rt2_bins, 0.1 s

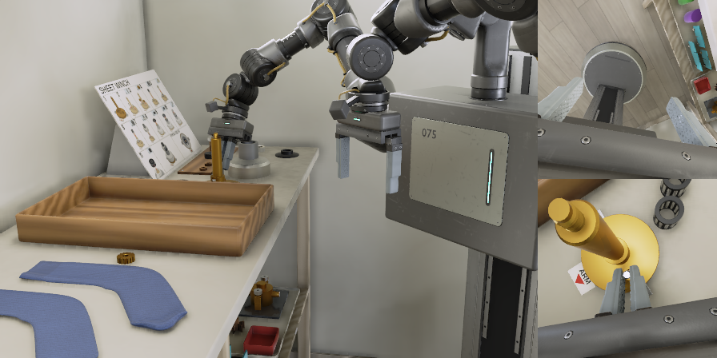R 245 -656 58, 43 19 -88, 41 -91 0, 9. L 313 -43 169, 0 0 -100, 0 -100 0, 110. Base. Camera 1045 721 468, -55 -79 -27, -82 57 -2

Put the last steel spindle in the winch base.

0 128 128 125 128 128 128 255 128 128 128 128 128 128 0 128 128 128
